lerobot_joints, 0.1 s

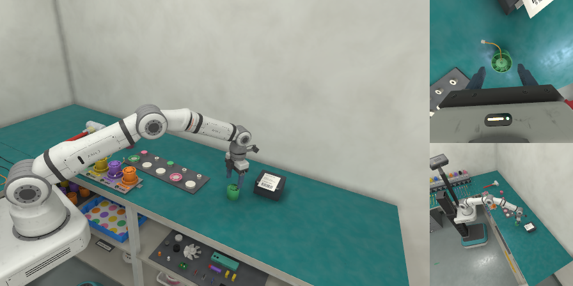R joints 24 62 51 0 68 -6, 722 -297 95, 0 0 -100, -30 -95 0, 72. Torso joints 499. Base. Camera -89 -823 807, 68 55 -48, 66 -75 7
{"j1.pos": 24.2, "j2.pos": 61.7, "j3.pos": 50.9, "j4.pos": 0.0, "j5.pos": 67.5, "j6.pos": -6.5, "grip.pos": 66, "t1.pos": 498.8, "forward.pos": 0.0, "left.pos": 0.0, "turn_left.pos": 0.0}

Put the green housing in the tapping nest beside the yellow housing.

{"j1.pos": 24.0, "j2.pos": 61.9, "j3.pos": 51.1, "j4.pos": -0.3, "j5.pos": 67.0, "j6.pos": -6.0, "grip.pos": 66, "t1.pos": 498.7, "forward.pos": 0.2, "left.pos": 0.0, "turn_left.pos": 0.0}
